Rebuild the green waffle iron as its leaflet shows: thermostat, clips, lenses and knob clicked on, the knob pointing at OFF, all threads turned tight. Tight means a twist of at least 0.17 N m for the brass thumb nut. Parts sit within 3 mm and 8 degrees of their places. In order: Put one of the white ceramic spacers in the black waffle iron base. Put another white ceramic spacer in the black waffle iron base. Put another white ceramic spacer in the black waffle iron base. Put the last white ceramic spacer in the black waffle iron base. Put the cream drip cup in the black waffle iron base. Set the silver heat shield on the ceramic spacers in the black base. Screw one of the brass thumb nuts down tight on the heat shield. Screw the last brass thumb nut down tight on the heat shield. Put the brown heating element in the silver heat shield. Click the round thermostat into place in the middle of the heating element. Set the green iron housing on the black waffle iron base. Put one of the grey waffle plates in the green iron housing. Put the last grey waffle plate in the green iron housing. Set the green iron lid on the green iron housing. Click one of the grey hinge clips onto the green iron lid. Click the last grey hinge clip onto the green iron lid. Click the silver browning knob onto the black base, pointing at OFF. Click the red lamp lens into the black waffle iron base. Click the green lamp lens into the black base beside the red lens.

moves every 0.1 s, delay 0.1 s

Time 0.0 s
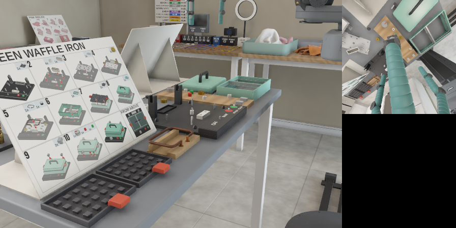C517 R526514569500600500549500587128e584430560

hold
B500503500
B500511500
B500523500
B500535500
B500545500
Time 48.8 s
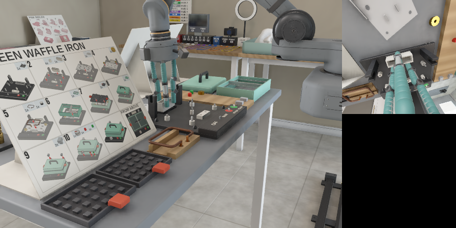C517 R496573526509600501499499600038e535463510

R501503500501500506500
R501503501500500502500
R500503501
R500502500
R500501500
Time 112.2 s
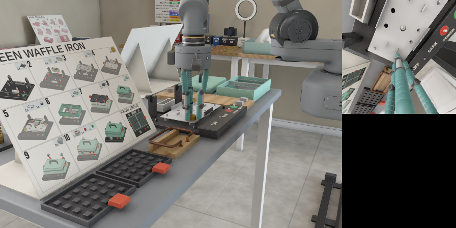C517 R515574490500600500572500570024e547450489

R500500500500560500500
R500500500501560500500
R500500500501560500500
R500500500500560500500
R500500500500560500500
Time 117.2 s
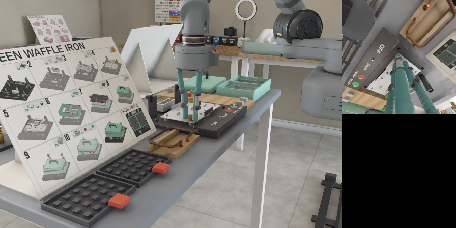C517 R515574490500600500441500419024e550453495

R499500501500504500494
R499500501500525500500
R499500501500547501500
R499500501500558500500
R499500501500561500500
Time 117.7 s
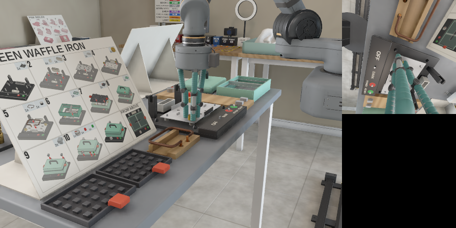C517 R515574490500600500411500454023e550453495

R499500501501561500500
R499500501501561500500
R499500501500561500500
R499500501500561500500
R499500501500561500500
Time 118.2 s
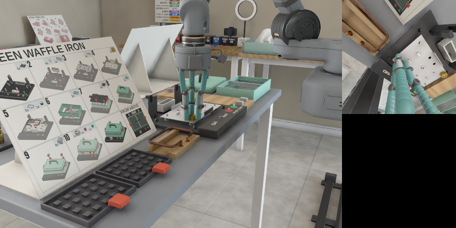C517 R515574490500600500419500559023e549452493

R499500501501561500500
R499500501501561500500
R500500501501561500500
R500500501500561500500
R500500500500560500500
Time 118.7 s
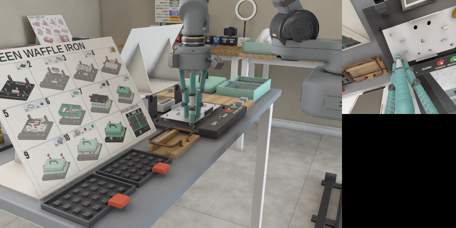C517 R515574490501600500518500598023e548451491

R500500500501560500500
R500500500501560500500
R500500500501560500500
R500500500500560500500
R500500500500560500500
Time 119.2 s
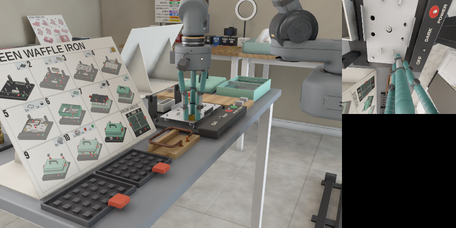C517 R515574490500600500596500527023e547450489

R500500500501560500500
R500500500501560500500
R500500500500560500500
R500500500500560500500
R500500500500560500500
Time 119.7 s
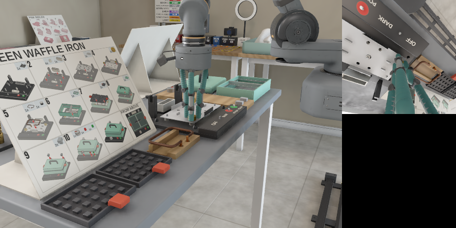C517 R515574491500600499567500426023e546450486

R500500500500560500500
R500500500500556499500
R500500500500535499500
R500500500500513500500
hold
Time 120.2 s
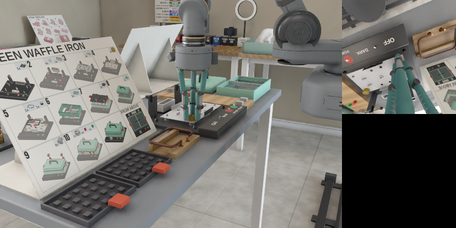C517 R515574491500600500488500401023e546450483

hold
R500500500500499500510
R500500500500499500506
R500500500500500500500
hold
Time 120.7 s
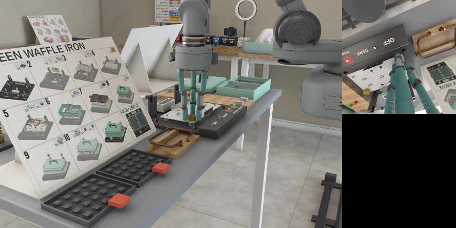C517 R515574491500600500486499401029e546450483

R500500500500497500500
R500498500500483500500
R500496500500466500500
R500496500500453500500
R500498500500445500500
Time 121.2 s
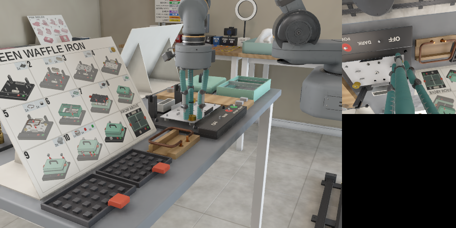C517 R515573491500600500520500402030e546450484

R500500500500442500500
R500501500500442500500
R500500501499442500500
R500500501499442500500
R500500500499442500500
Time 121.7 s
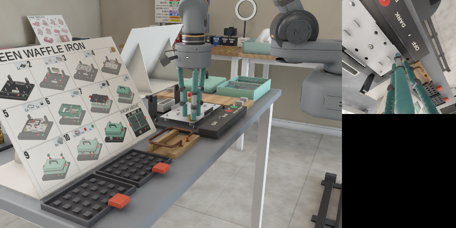C517 R515573491500600500596500471030e547449486

R500500500500442500500
R500500500500442500500
R499500500499442500500
R499500500499442500500
R500500500499442500500
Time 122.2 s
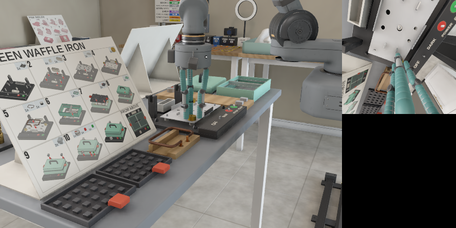C517 R515573491500600500578500562029e548450489

R500500500500442500500
R500500500500442500500
R500500500500442500500
R500500501499442500500
R500500501499442499500
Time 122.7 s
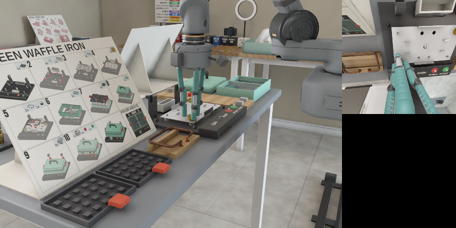C517 R515573491500600501471499596029e549450491

R500500500500441499500
R499500500500441500500
R500500500500442500500
R500500500499442500500
R500500500499442500500
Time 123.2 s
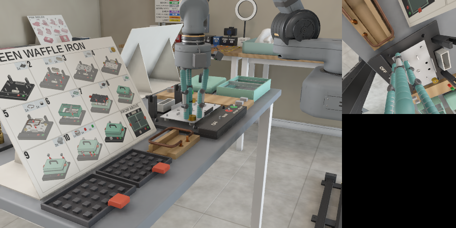C517 R515573491500600501402500519029e550451493

R500500500500442500500
R500500500500443500500
R500502500500448500500
R500504500500457500489
R500504500500475500500
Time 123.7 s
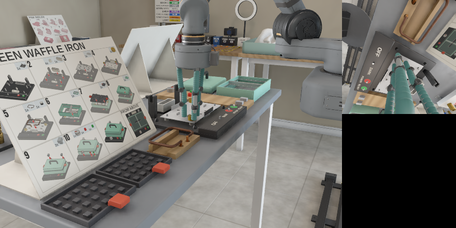C517 R515573491500600500432500427030e550452495

hold
hold
hold
hold
hold
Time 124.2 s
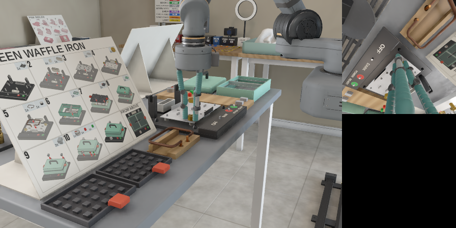C517 R515574490500600500443500418024e550453495

hold
R499499501500504500500
R499499501500524500500
R499499501500547501500
R499499501500558501500
R499499501500561500500
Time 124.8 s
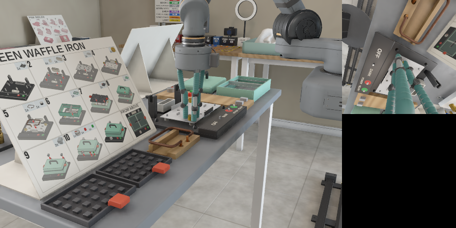C517 R515574490500600500418500442023e550453495

R499499501500561500500
R499499501500561500500
R499500501500561500500
R499500501500560500500
R499500501501560500500
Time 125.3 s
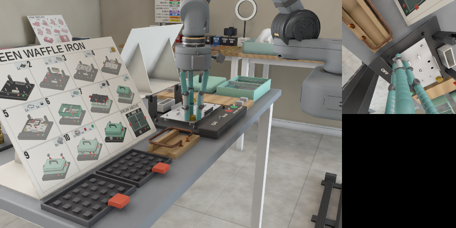C517 R515574490500600500412500548023e549452493

R499500501501561500500
R499500501500561500500
R499500501500560500500
R499500501500560500500
R499500501501560500500
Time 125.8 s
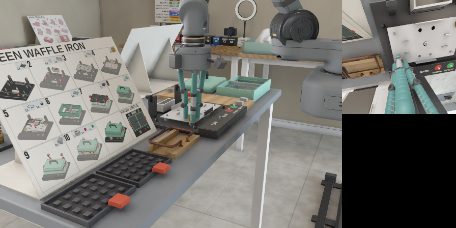C517 R515574490501600500504500600023e547451491

R499500501501560500500
R500500501501560500500
R500500501501560501500
R500500500501560500500
R500500500501560500500
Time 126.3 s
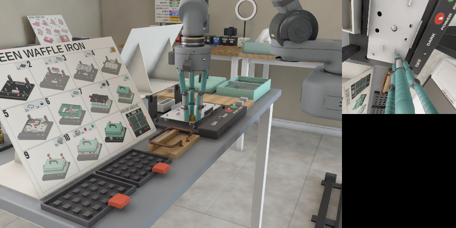C517 R515574490500600500591500541023e546450489

R500500500500560500500
R500500500500560500500
R500500500501560500500
R500500500501560500500
R500500500500560500500
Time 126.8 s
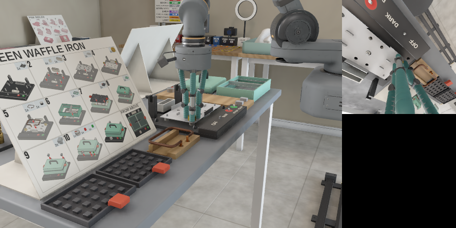C517 R515574491500600499583500445023e546450486

R500500500500560500500
R500499500500556500500
R500499500500536500500
hold
hold
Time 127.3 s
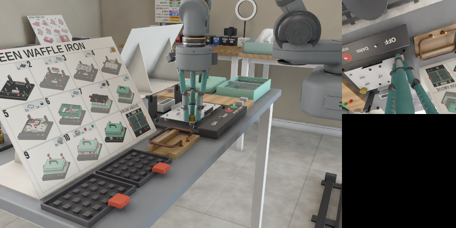C517 R515574491499600500493500400023e546450483

hold
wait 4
R500498500500500500510
R500498500500500500506
hold
hold
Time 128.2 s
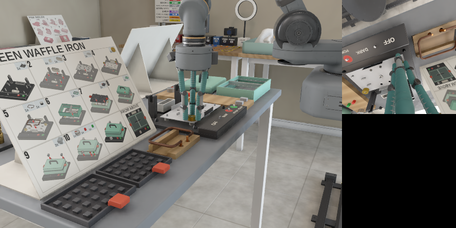C517 R515574491499600500489500401029e546450483

R500499500500491499500
R500497500500475499500
R500496500500459500500e503498508
R500498500500449500500
R501500501499444500500
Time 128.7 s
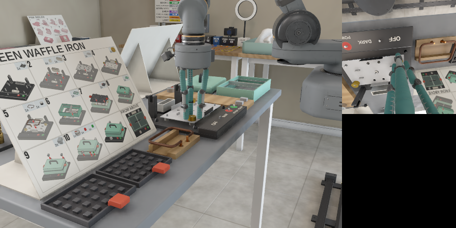C517 R515573490500600500523500403030e547449484

R500501500499442500500
R500500500499442500500
R500500500499442500500
R500500500499442500500
R499500500500442500500
